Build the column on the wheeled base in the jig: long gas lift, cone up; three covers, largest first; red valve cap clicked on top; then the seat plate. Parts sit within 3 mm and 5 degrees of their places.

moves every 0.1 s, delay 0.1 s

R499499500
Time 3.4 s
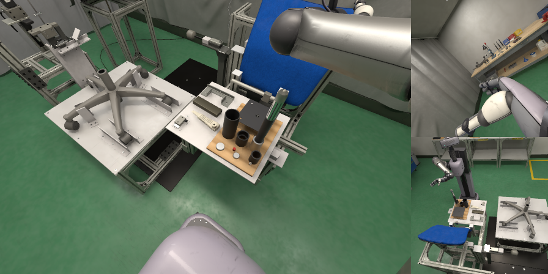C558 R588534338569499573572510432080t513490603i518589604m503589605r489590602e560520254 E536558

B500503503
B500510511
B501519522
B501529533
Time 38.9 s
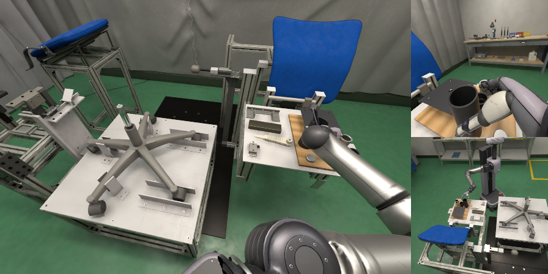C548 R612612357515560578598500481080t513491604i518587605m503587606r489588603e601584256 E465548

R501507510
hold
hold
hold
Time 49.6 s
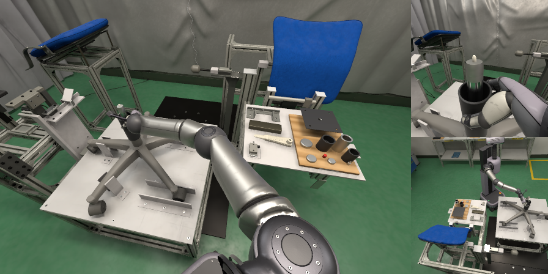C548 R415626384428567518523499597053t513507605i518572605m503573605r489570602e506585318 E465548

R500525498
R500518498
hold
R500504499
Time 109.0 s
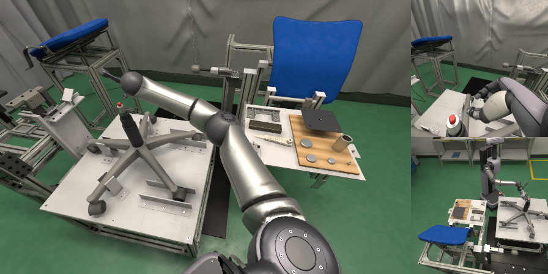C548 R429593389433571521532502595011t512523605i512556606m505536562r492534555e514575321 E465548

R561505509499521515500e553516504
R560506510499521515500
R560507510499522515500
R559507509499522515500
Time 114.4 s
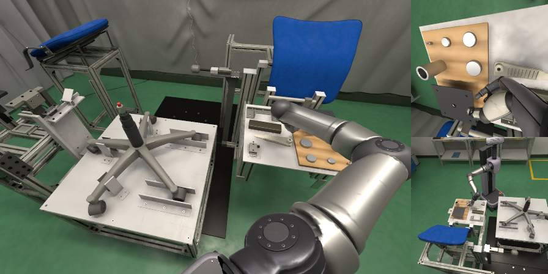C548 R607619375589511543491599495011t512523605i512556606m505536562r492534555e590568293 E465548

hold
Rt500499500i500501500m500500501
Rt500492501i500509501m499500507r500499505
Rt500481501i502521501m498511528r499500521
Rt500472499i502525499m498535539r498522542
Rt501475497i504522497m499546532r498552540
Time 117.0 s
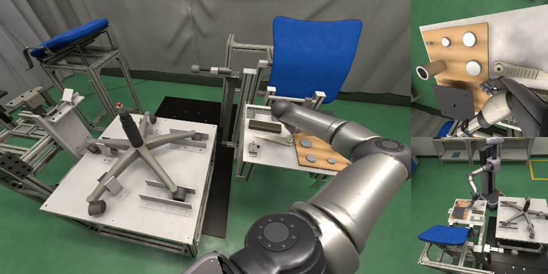C548 R607619375589511543491599495080t513490603i518589604m503589605r490590602e590568293 E465548

R504515501t500515501i500485501m500488500
R505517502t500510500m500489500r500490499
R505517502t500508499i500492499m500488500r500489500
R507517503t500510500i500489500m500488500r500488500
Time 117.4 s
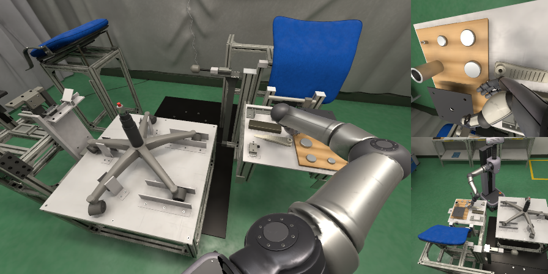C548 R608624375589511543490599495055t513506605i517573605m503575605r490576602e590570293 E465548

R512514505501500500500t500512500i500488500m500488500r500488500
R517510508501500499500t500511500i500488500m500488500r500488500
R522506510t500510500i500494500m500489500r500489500
R525503512501500497500t500504500i500495500m500494500r500495500
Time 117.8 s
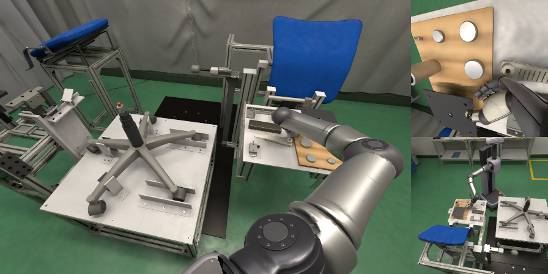C548 R612628377590510543491600496027t513519605i517558605m503560606r490561602e589572295 E465548

R529502514503500494500t500504500m500497500r500496500
R531501514505500491500t500503499i500496499m500498499
R527501513505500491500t500502500i500499500m500499500
R521500509504500493500
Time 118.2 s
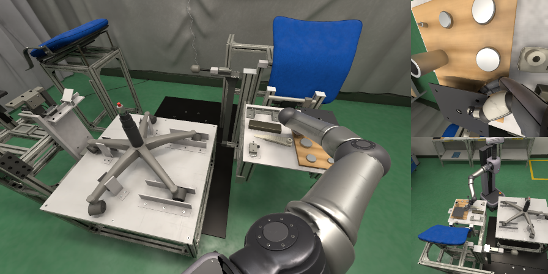C548 R622629382590502543498600499018t513524604i517554605m503555605r490555602e587575297 E465548

R512500505
R506499502
R501499501500500499500
hold
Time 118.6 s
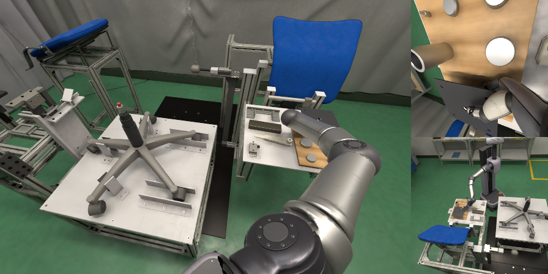C548 R626629384590497543502600502018t513524605i517554606m503555606r490555602e585577299 E465548

hold
hold
Rt500506500i500494500m500494500r500495500
hold
Rt500506500i500494500m500494500r500494500
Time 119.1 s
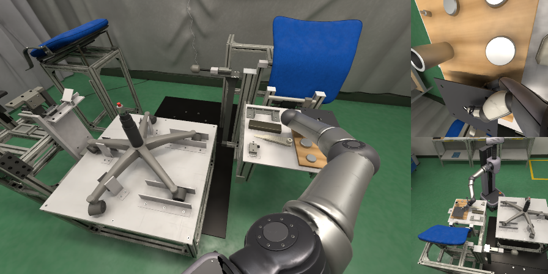C548 R626629384590497543503600502015t513525605i517553606m503553606r490554602e585578299 E465548

Rt500506500i500494500m500494500r500494500
Rt500506500i500494500m500494500r500494500
Rt500506499i500494499m500494499r500494500
Rt501511496i500493497m500496498r500493499
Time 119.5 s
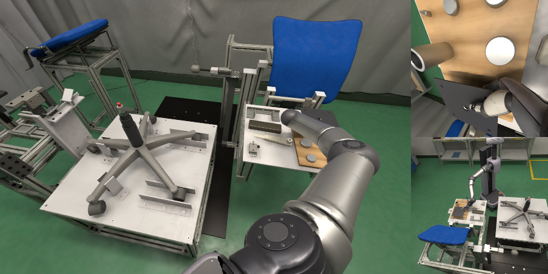C548 R626629384590497543503600502002t513532605i518547606m503547606r490547603e585578299 E465548

Rt503526486i499485492m501493495r500495498
R500498499500499497500t506537475i498479487m501489492r501492496
R499498499501499491500t506537475i499478488m501489493
R499498499501499486500i500478488m501488494
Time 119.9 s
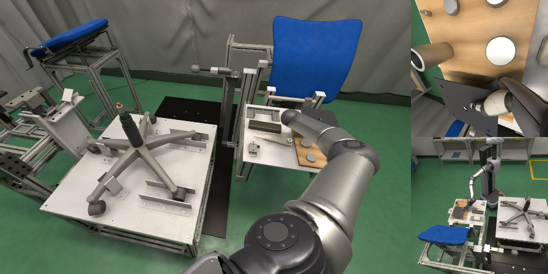C548 R627629384590496543503600501000t513535604i516544605m504545605r489544603e585578299 E465548

R499498499500499483500
R499493499500499485500t505535476i498477487
R499486499
R499473499501500495500
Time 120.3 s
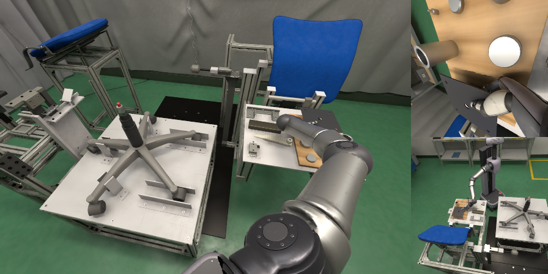C548 R626629384588484544517599501000t514535604i518545605m503545605r489543602e583580300 E465548

R499459499
R497446499
R492439500501498499500t504534477i498475486m501488493
R482437502501496499500
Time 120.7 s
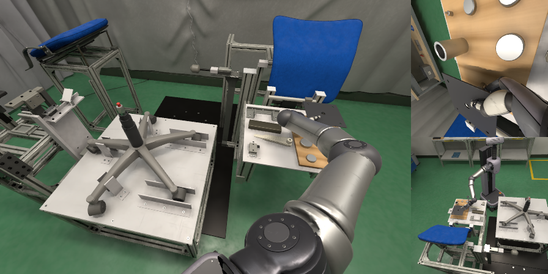C548 R626619384587480545522598501000t514536604i518546606m503545605r489543602e585576298 E465548

R470440505501492499500
R455449508501489498500e503489494
R442459511502486498500e500494498
R432471513502484498500e496499504
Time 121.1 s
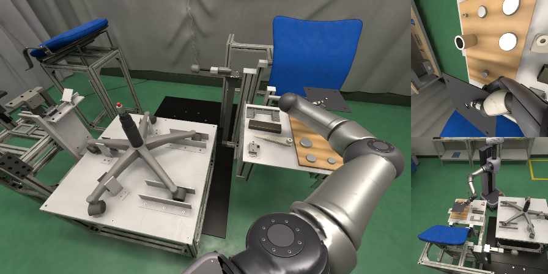C548 R618600386584480551521598502000t514536604i517546606m504545605r489543602e588571294 E465548

R426479513502482499500
R423485512501481499500
R421487511501481499500
R421488509501481499500t503534478r502493497
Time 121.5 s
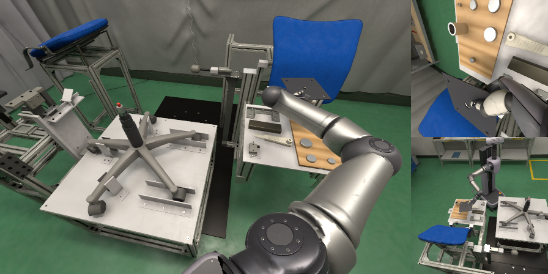C548 R594593390572480566521598507000t514536604i517546606m504545605r489542602e587571296 E465548

R420489508502481499500
R420489506502481499500
R420490504502481499500
R421490502501481499500
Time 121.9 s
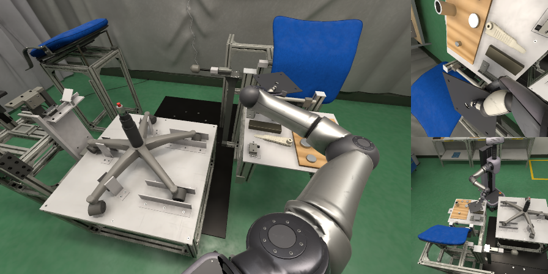C548 R568591394557480580519598511000t514536604i517546606m504545605r490542602e583576301 E465548

R421491500502481500500
R421491498502482500500
R421492496502482500500
R421492495502482499500
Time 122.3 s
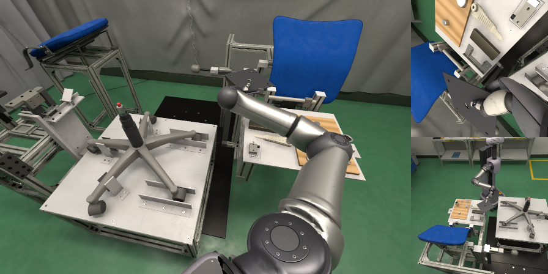C548 R542589395539480590516598515000t514536604i517546606m504545605r490542602e575580308 E465548

R421492493501482499500e466514519
R422493491501482500500
R422493490502482500500t502534478
R423494489502483500500
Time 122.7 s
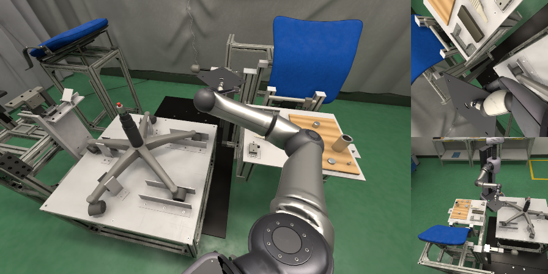C548 R515587394520480596513598517000t514536604i517546606m504545605r490542602e565584314 E465548

R423494488502483500500
R423495486501483500500
R423495485502483500500e457507510
R423496483502483500500e457509507
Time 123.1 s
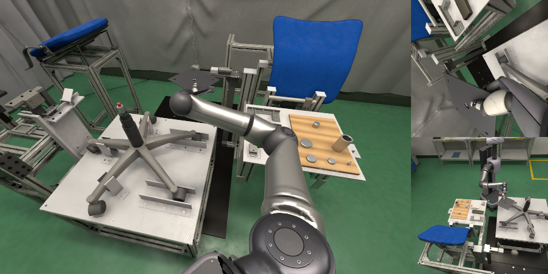C548 R493587392503480598510598520000t514536604i517546606m504545605r490542602e552586319 E465548

R424496482502483501500
R425496481501483501500
R425496480501484501500
R425497479502484500500t501533479r501493496
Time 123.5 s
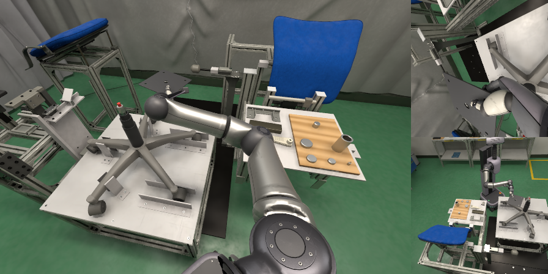C548 R464586386482480596505598521000t514536604i517546606m504545605r490542602e537588321 E465548

R425498478502484500500
R429498479502485500500
R436497480501486501500e458501492
R448497484501489501500e465500492
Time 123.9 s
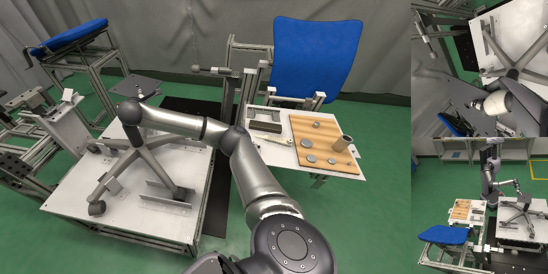C548 R442586381467480592502598522000t514536604i517546606m504545605r490542602e522588321 E465548

R461497487501491501500
R475497492
hold
hold
